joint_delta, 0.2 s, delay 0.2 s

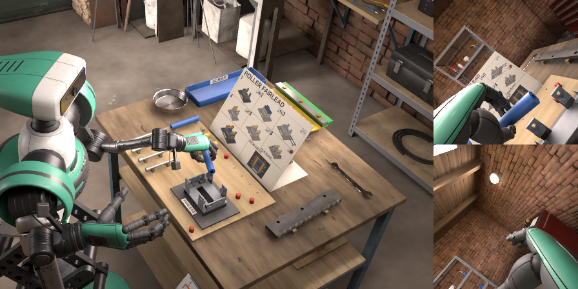R joints 24 36 62 140 80 -83 88, 317 -368 574, 64 76 12, 75 -65 11, 96, tips 15 -12 123, 21 106 124, 4 106 125, -13 107 122, -28 104 102. L joints 10 19 -19 129 -24 -82 31, 497 227 161, 36 29 -89, -88 -20 -42, 19, tips 15 -29 124, 24 -62 125, 6 -63 125, -10 -43 56, -22 -42 51. Torso joints 299. Base. Camera 380 -1127 1417, 8 75 -66, 100 -3 8

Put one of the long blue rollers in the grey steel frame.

R500499500500500500499500 L591417341355295374692486t502481494i498510497m500508496r500500500l500500500 B500500500
